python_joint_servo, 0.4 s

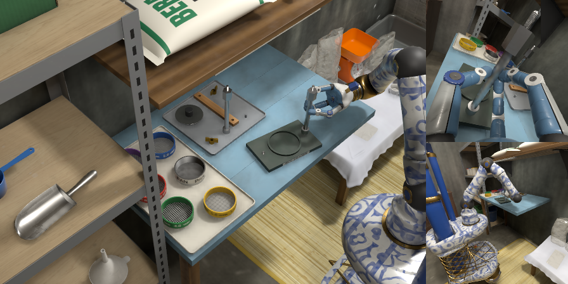R joints 32 32 -9 116 77 107 -60, 472 -16 885, 34 94 3, 94 -34 1, 7, tips 0 -17 145, 6 6 141, -5 6 141. Torso joints 299. Base. Camera -151 1088 2091, 45 -50 -74, -74 -67 0
arm.servo_j([0.553, 0.556, -0.161, 2.019, 1.347, 1.859, -1.050])
arm.gripper.move(0.007)
arm.move_thumb(0.000, -0.017, 0.145)
arm.move_index(0.006, 0.006, 0.141)
arm.move_middle(-0.005, 0.006, 0.141)
torso.move(0.299)
base.move(0.000, 0.000, 0.000)

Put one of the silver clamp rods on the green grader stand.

arm.servo_j([0.553, 0.569, -0.159, 2.019, 1.346, 1.854, -1.063])
arm.gripper.move(0.000)
arm.move_thumb(0.000, 0.003, 0.134)
arm.move_index(-0.010, -0.006, 0.128)
arm.move_middle(0.010, -0.006, 0.128)
